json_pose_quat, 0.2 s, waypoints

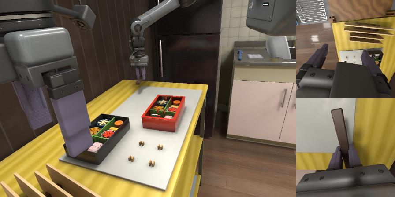R 554 -426 938, 0 0 -100, 100 4 0, 21. L 420 420 1151, 0 0 -100, 90 -43 0, 94. Base. Camera 244 593 1279, 24 -88 -41, -97 -23 -8
{"right": {"position": [0.554, -0.426, 0.938], "rotation": [0.001, -0.693, -0.721, -0.001], "gripper": 0.021}, "left": {"position": [0.420, 0.420, 1.151], "rotation": [0.001, -0.845, -0.535, 0.000], "gripper": 0.094}, "base": [0.000, 0.000, 0.000]}

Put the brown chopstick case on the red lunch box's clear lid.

{"right": {"position": [0.526, -0.379, 0.970], "rotation": [-0.001, -0.693, -0.721, 0.000], "gripper": 0.018}, "left": {"position": [0.420, 0.419, 1.151], "rotation": [0.002, -0.846, -0.533, -0.001]}}
